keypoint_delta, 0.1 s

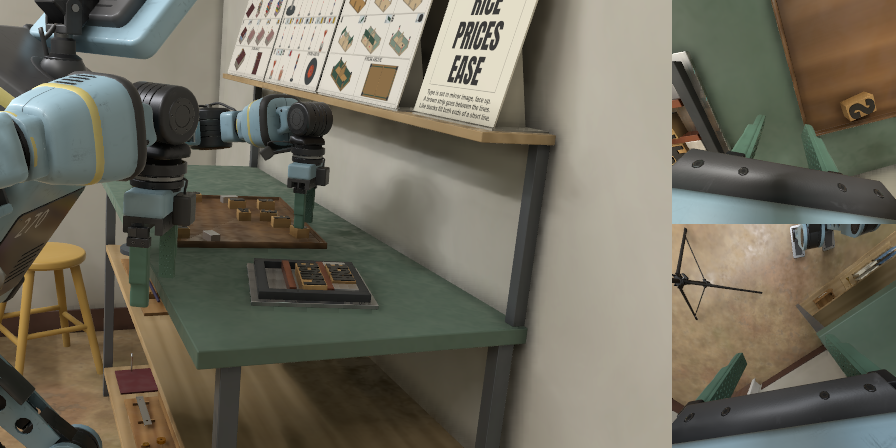R -202 292 904, 0 100 0, 5 0 100, 110. L -40 339 1542, 1 100 0, 25 -1 97, 52. Base. Camera 410, 2 22 98, 100 -8 0

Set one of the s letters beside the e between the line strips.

R500500500500499500500500500 L495503565471500502526500499 B500500500
